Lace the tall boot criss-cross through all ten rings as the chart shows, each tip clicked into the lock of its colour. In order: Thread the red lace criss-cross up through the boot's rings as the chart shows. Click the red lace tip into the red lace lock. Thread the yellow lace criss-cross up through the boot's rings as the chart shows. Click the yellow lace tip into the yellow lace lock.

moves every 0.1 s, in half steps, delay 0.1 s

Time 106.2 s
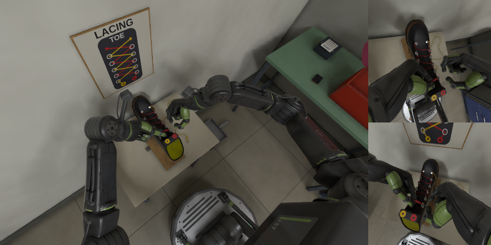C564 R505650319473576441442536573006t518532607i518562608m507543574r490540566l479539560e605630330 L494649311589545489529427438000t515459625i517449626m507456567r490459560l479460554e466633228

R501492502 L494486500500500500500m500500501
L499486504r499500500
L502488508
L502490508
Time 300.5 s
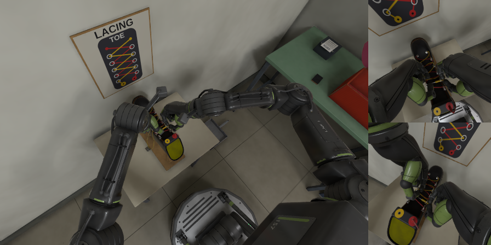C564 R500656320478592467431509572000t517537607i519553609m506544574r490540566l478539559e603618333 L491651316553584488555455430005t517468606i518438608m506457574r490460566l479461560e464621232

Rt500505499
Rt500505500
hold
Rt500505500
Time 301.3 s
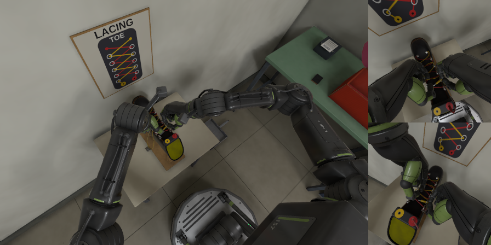C564 R500656320478592467431509572000t517544607i519555609m506544574r490540566l478539559e603618333 L491651316553584488555455430005t517468606i518438608m506457574r490460566l479461560e464621232

Rt500503498m500500497r500500497l501500497
Rm500500497l500500498
Rr500501498l500501498
Rm500500498
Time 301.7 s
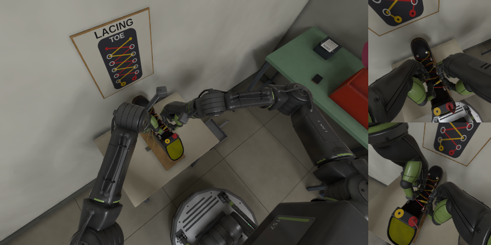C564 R500656320478592467431509572000t518543607i519553608m506544570r490540563l479539556e603618333 L491651316553584488555455430005t517468606i518438608m506457574r490460566l479461560e464621232

Rr500501498
hold
hold
R501500498497500503500 L501496498498504507500
R502500499491502511500 L503496497496506514500
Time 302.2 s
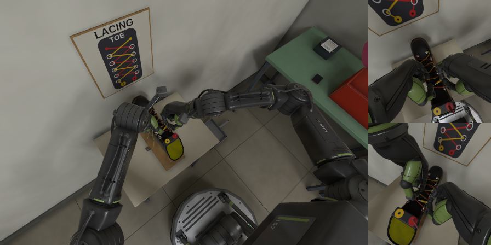C564 R500656320478592467431509572000t518543607i519553608m506544568r490541560l479540555e603618333 L491651316553584487555455430005t517468606i518438608m506457574r490460566l479461560e464621232

R504504501485502519500 L506496498491510519500
R505506503480502525500 L508496498490512524500
R507506502479502527500 L505496496493510519500
R507504502481502527500 L503498497495506512500
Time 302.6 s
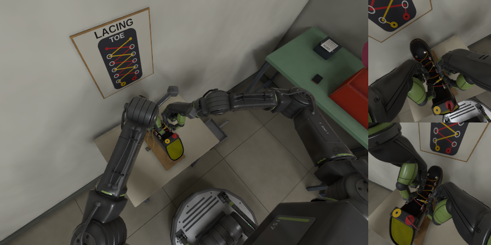C564 R500657320465583457431507572000t518543607i519553608m506544568r490541560l479540555e610623333 L491651315538590479556459428005t517468606i518438608m506457574r490460566l479461560e466617236

R504504501487502519500
R502502499492502509500m500500499
R499498498497500503500l500500499
hold
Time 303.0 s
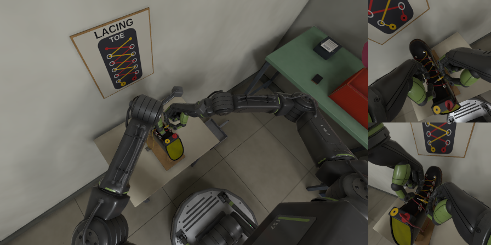C564 R501658320455574450431506572000t518543607i519553608m506544568r490541560l479540555e616628332 L491651315535591477557460428005t517468606i518438608m506457574r490460566l479461560e466616237

hold
Rm500500499r499501499
hold
Rt500504498 L502498499497498505500
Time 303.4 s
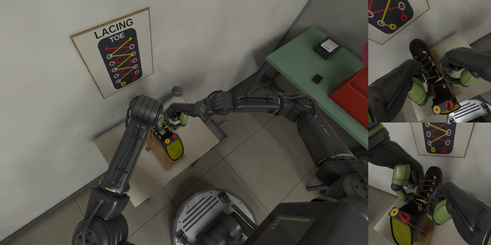C564 R500658320455574450430506572000t518543607i519553608m506544567r490541560l478540554e616628332 L491651315535591477557460428005t517468606i518438608m506457574r490460566l479461560e466616237

Rr500500499 L506498498491496511500
Rm500500499l500500499 L512500498484494517500
L513502500480490525500e534468542
Ri501496497 L515502502480490525500e535462540
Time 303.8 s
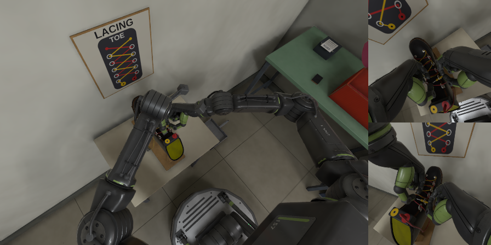C564 R500657320455574450430506572000t518543607i519553608m507544566r490542559l478541554e616628332 L493652315527592470563460434005t517468606i518438608m506457574r490460566l479461560e469614241

L513502502485492521500e531464533
Rr500501499 L511506501489496514500e523482520
Rt500504497m500500499 L506506500495498506500e515496514
L504504499
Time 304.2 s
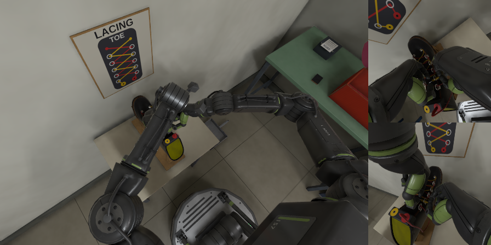C564 R501658320455574450430506572000t518543607i519553608m507544566r490542558l478540553e616628332 L495653316517591462571462441005t517468606i518438608m506457574r490460566l479461560e476607248

Ri500495498l501501499
hold
Rr500500499
hold
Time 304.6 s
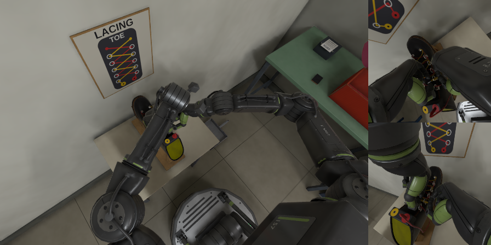C564 R500657320455574450430506572000t517543607i519553608m507544565r490542558l479541552e616628332 L495653316517591462572462441005t517468606i518438608m506457574r490460566l479461560e476608248

hold
hold
Lt500495500i501505500
hold
Li500505500
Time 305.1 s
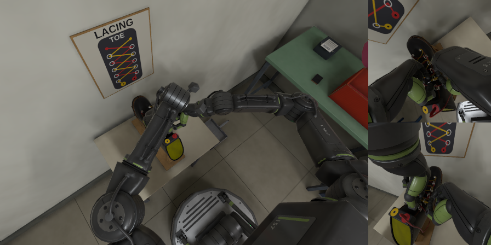C564 R500657320455574450430506572000t517543607i519553608m507544565r490542557l479541552e616628332 L495653316517591462572462441002t517466606i518440608m506457574r490460566l479461560e476608248

Li500505500
Li500505500
Lt500499500i501505499
Lt500498500i501505499
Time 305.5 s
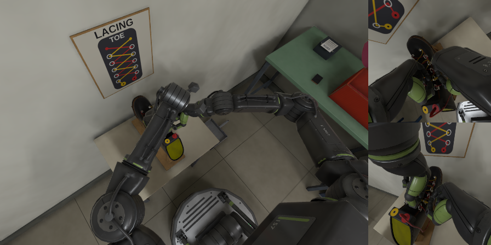C564 R500658320455574450430506572000t517543607i519553608m507544565r490542557l479541552e616628332 L495653316517591462572462441000t517463606i519446608m506457574r490460566l479461560e476608248

Lt500496500i500501500
Lt500496500
Lt500499499i500503498m500500499r500500499
Lt501499498i501505497m500500497r500500497l500500497
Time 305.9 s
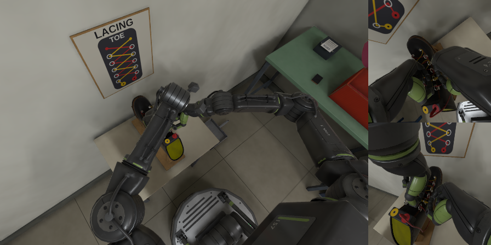C564 R500657320455574450430506572000t517543607i519553608m507544565r490542557l479541552e616628332 L495653316517591462572462441000t517460607i519447609m506457574r490460566l479461560e476608248

hold
Lt500498499i501505497m500500497r500500497
Lt500498499i501503498m500500497r500500497l500500498
Rt500501498i500499498m500500502r500500502l500499501 Lm500500497l500499498
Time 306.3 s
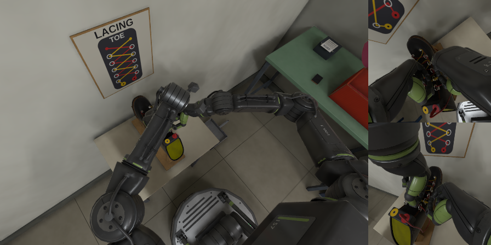C564 R500658320455574450430506572000t517543607i519553608m507544565r490542557l479541552e616628332 L495654316517591462572462441000t518461606i519448608m507457571r490460563l479461557e476608248

Rt500494500i499505499m500500505r500499504l500499503 Lr500499498
Rt500490500i499508500m500498506r500497505l501497505 Li500504498m500499498
Rt500490500i499508500m500500507r500498506l500499506 L501498498
Rt500493500r500499505l500499504
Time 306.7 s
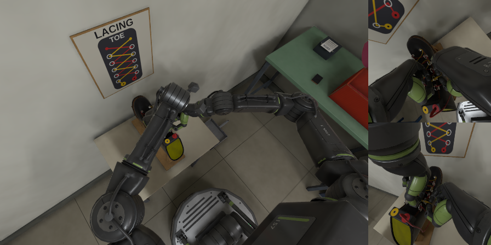C564 R501657320455574450430506572000t517536606i518559608m507543570r490540562l479539556e616628332 L495653316517591462572462441000t518461606i519448608m507456568r491459561l479460555e476608248

Rt500498500i500502500m500500502
Rm500500501
Rl501500501
hold
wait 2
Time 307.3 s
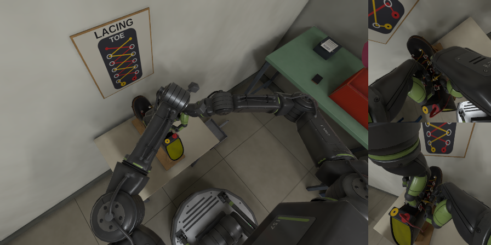C564 R500658320455574450430506572005t517532606i518562608m507543574r490540566l479539560e616628332 L495654316517591462572462441000t518461606i519448608m507456567r491459560l479460555e476608248

hold
Lr499499499l500500499
L499496496498502501500
L494496495498506501500i501504498
R502496499 L492494494498508501500m500500499
R504492501 L489492491498510501500
R506488505 L487490491499510502500t500497499r500500499
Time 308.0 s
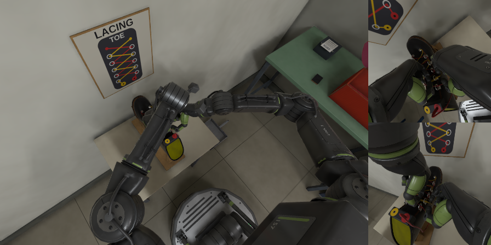C564 R501657320455574450430506572005t517532606i518562608m507543574r490540566l479539560e616628332 L494653315515591460570462439000t518461606i519449608m507456567r490458560l478460554e476607248

R508484506 L487488491500510506500m500500499l501500499
R508482506 L487488491500508508500
R507486504e505488503 L488488489501506510500i501504497
R506490505e505488503 L488488489501504510500m500500499r500499499
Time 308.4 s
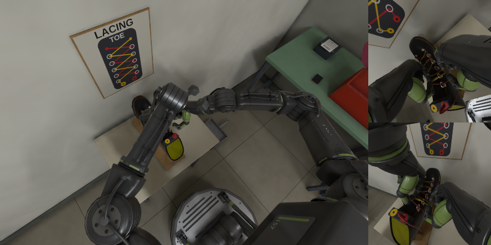C564 R502655322455574450430506572005t517532606i518562608m507543574r490540566l479539560e618627332 L491651314509591459567464435000t518462606i519449608m507456566r490459559l479460553e474606247

R502492501 L488490489502502506500
L488490487501502502500t500496498i500504497l500499499
L488490489
L491492490r500500499
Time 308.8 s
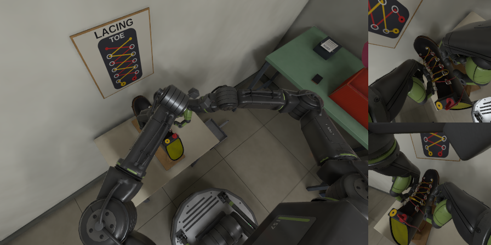C564 R503654323455574450430506572005t517532606i518562608m507543574r490540566l479539560e619625332 L488649312503591459567467433000t517461606i520449608m507456565r490458558l479459553e472605245

L494496493m500500499
L496496495i501505497
hold
hold
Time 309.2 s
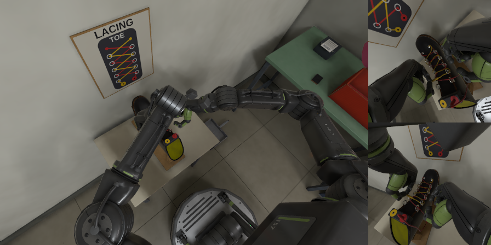C564 R503654322455574450430506572005t517532606i518562608m507543574r490540566l479539560e619625332 L487649311503591459567467433000t517461606i519449608m507456564r490458557l478459552e471604244

Lr500499499l500500499
Lm500499499
Lt501496498
R499494496500502500500 L499498498499498498500
R496488495500506500500 L499496498496496493500
R491482490501508498500e494498502 L499494496490494486500e509486508
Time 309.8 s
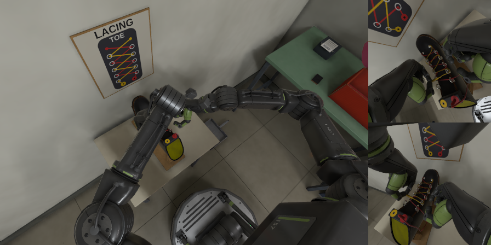C564 R503653322454574450431506572005t517532606i518562608m507543574r490540566l479539560e618625332 L487648311505591458567466434000t517461606i519449608m507455563r490457557l478459551e471604244

R485480486501510496500e476492503 L499494496486492481500e511478509
R482480482500510494500 L497494497486490481500
R479482479502508493500 L497494497486490481500
R477488478502502493500 L499494496490494486500
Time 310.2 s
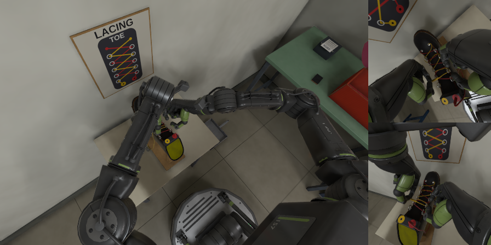C564 R500650320454576454437508577005t517532606i518562608m507543574r490540566l479539560e614624333 L487647310519585450565451442000t517461606i519449608m507455563r490457557l478459551e473601245

R477496478500498494500 L499496496493496492500e509492508
R480500481498498494500
R485498486499498496500
R491496490
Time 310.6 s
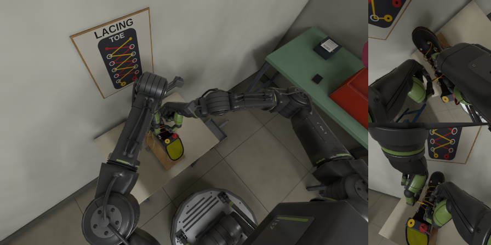C564 R495649316457578454437511577005t517532606i518562608m507543574r490540566l479539560e607623333 L487647310525581447564445446000t517461606i519449608m507455563r490457557l478459551e475601247

R496498495
R499498496
hold
hold
R496498495505498494500
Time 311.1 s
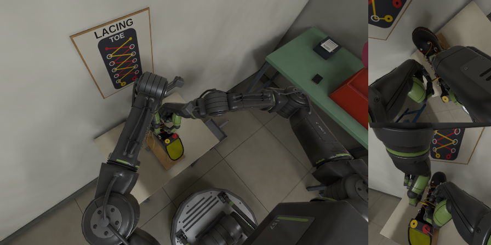C564 R494649315458578453436511576005t517532606i518562608m507543574r490540566l479539560e605623333 L487647310525581447564445446000t517461606i519449608m507455563r490457557l478459551e475601247

R493498492509498489500
R488498487514498483500 L499498498
R485498486515498481500
R490498488512498486500
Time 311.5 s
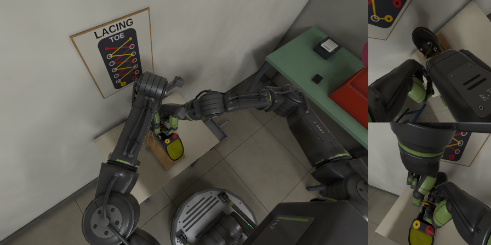C564 R492649313466584459436512576005t517532606i518562608m507543574r490540566l479539560e600620333 L487647310525581447564445446000t517461606i519449608m507455563r490457557l478459551e475601247

R496498493
R499498496501500498500
hold
hold
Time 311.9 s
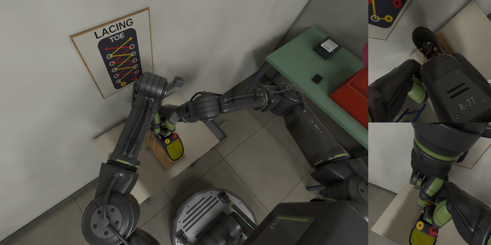C564 R492650312471588462436512576005t517532606i518562608m507543574r490540566l479539560e595618332 L487647310525581447564445446000t517461606i519449608m507455563r490457557l478459551e475601247

Rt500504500i500495500
hold
Rt500504500i500495500
Ri501495500
Ri501495500
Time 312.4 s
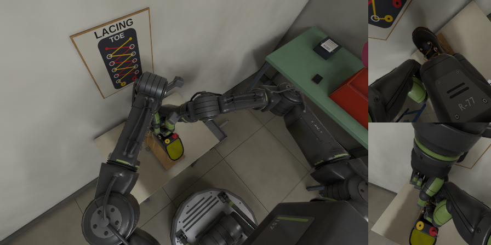C564 R492650312471588462436512576000t517536606i518558608m507543574r490540566l479539560e595618332 L487647310525581447564445446000t517461606i519449608m507455563r490457557l478459551e475601247

Rt500501500i501495500
Rt500498499i500499499
Rt500501498i500498498m500500498r500501498l500500498
Rm500500497r500500497l500500497
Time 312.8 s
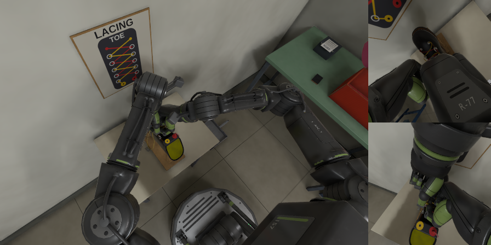C564 R492650313471588462437512576000t517536606i519553608m507543574r490540566l479539560e595618332 L487647310525581447564445446000t517461606i519449608m507455563r490457557l478459551e475601247

Rt501503499i501497498m500500497
Rm500500497r500500497l501500497
Rm500500497r500500497
Rt500503499i500497499m500500497l501501498
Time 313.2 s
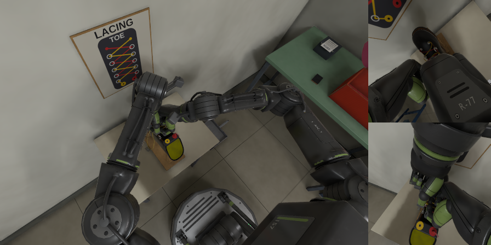C564 R492650313471588462437512576000t518537605i520553607m507543571r490540563l479539557e595618332 L487647310525581447564445446000t517461606i519449608m507455563r490457557l478459551e475601247

Rm500500497r500500497l500501498 Lt501497499i501504497r500500499
Rm500500497 Lt500499500i500501499
Ri500496499r500501498l500501498 Lt500501500i500499500r500500501
Lt500504500i500497500r500500501
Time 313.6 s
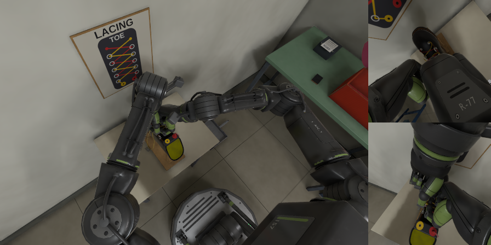C564 R492650313471588462437512576000t517537606i519553607m507544567r490540559l479540554e595618332 L487647310525581447564445446000t517461606i519449608m507455563r490457556l478459551e475601247

Rt500502499i500497499m500501499l500501499 Lt500506500i499495500
Ri500498498m500501501r499501500l500500501 Lt501507501i499490500m500501505r500501502l500500503
Rr499501501 Lt501503500i499492500m500500506r500503504l500501503
Rm500500502 Lm500500506r500503504l501503504
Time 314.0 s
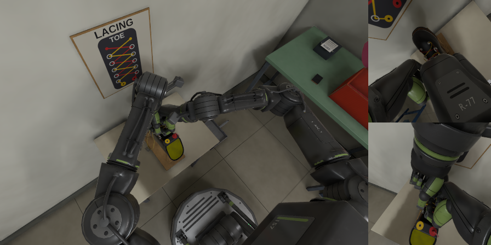C564 R492650313471588462437512576000t517536606i519552608m507544565r490541559l479541553e595618332 L487647310525581447564445446003t517467606i518443608m507455564r490457557l478459552e475601247

Ri500498499r500500501l500500501 Lm499500505r500503504l501502505
Lm499501505r500500502l500500503
Lr500500502l500499503
Lr500500502l500500502
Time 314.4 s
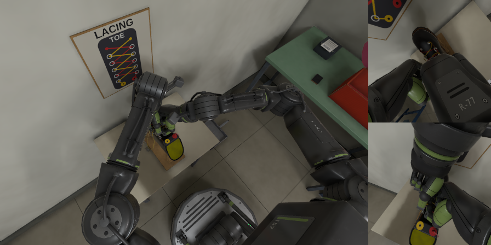C564 R492650312471588462437512576000t517537606i519553608m507544567r490541560l478541554e595618332 L487647310525581447564445446006t518467606i518438608m506456572r490461562l479461557e475601247

L499498496r500500502
L496496495501498498500r500500502
L493494492505498496500
L491494490508496493500r500499501
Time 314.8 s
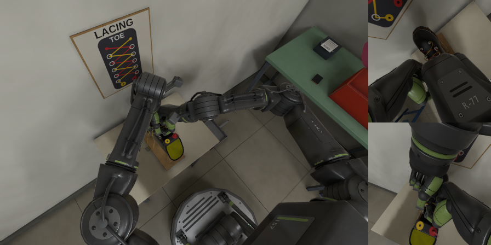C564 R492650313471588462437512576000t517537606i519553608m507544567r490541560l478541554e595618332 L487647309527581448564445446006t518468606i518438608m506456574r490461565l478461559e474601247

L488494489513492488500
L490496488520488482500
L492498488523486479500
L495498489524486476500
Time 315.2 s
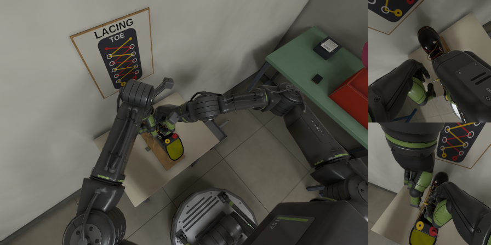C564 R492650313471588462437512576000t517537606i519553608m507544567r490541560l478541554e595618332 L485646308538583460562445444006t518468606i518438608m506456574r490460566l478461559e468603240

L495498491526486475500
R502498499 L495500489526484475500
R502498499499500496500 L495500489526484475500
R504498501497498490500 L497500490526484475500e472526442
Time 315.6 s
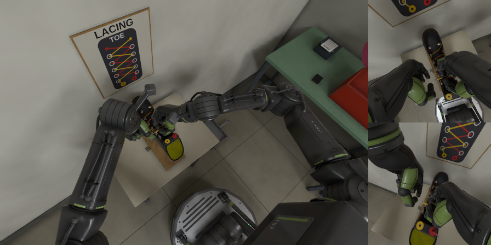C564 R492650313471588462437512576000t517537606i519553608m507544567r490541560l478541554e595618332 L484646307556581481558445440006t518468606i518438608m506456574r490460566l478461559e460609228

R507496502493498485500 L497500490526486475500e477528444
R509496503489498478500t501503499i501497498 L497502490524486476500
R512498507485498471500 L495504491524484476500
R514496506484498467500r500500499 L497502490527486477500
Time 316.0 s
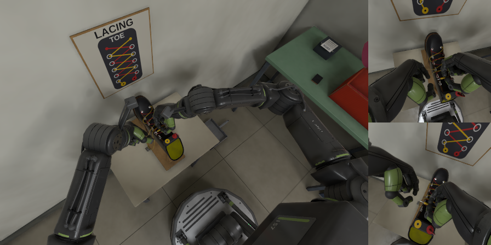C564 R494650313483588456438526574000t518537606i519553608m507544567r490541560l478541554e593615332 L484647306571571502555447436006t518468606i518438608m506456574r490460566l478461559e454616216

R514496504486496467500t500503499m500500499l501500499 L500504492528488483500
R514498504492496467500 L505506494531490491500
R511500503496494466500 L509508495533492498500
R508500498502492466500 L511512497533494507500
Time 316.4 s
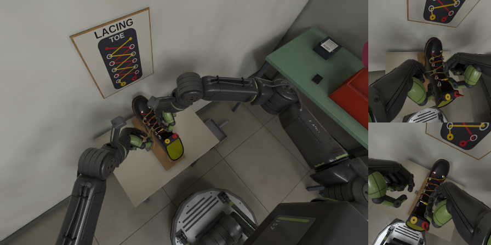C564 R497650314507585448446547570000t518537606i520553608m507544566r490541559l479541554e585611329 L484648305577560523556456430006t518468606i518438608m506456574r490460566l478461559e452624203

R505500494509490468500 L513514496533496511500
R505500494514490471500r500501500 L514512498533498513500
R505500494517490472500e454472472 L514512498533498513500
R505502494514490477500 L514510498528498510500
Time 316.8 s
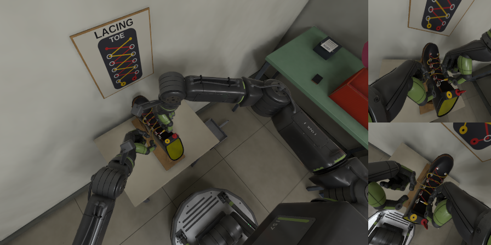C564 R499650314530584455453554570000t518537606i520553608m507544566r490542559l479541553e574606324 L486651305571559539560479423006t518468606i518438608m506456574r490460566l478461559e453630194

R503500495509494483500 L510506499521498508500
R502500499505496490500 L506504500512498505500
R502498499 L504502501505498503500
hold
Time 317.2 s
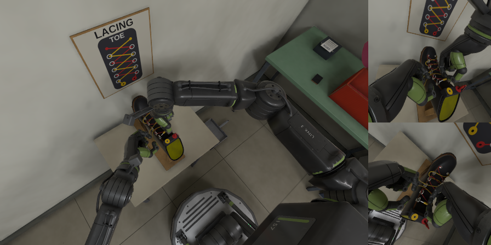C564 R499651313542583462456555571000t518537606i520553608m507544566r490542559l479541553e567602320 L488652305567556548562493422006t518468606i518438608m506456574r490460566l478461559e454635189

hold
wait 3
R504498501 L504498501
hold
R504498501 L504498501
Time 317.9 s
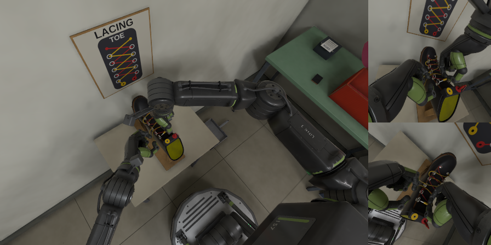C564 R500651313541583462455555571000t518537606i520553608m507544566r490542559l479541553e568602320 L488653306567556548562493422006t518468606i518438608m506456574r490460566l478461559e454635189

hold
hold
R502498499499506502500
R504498499495512506500
R503498497495518510500
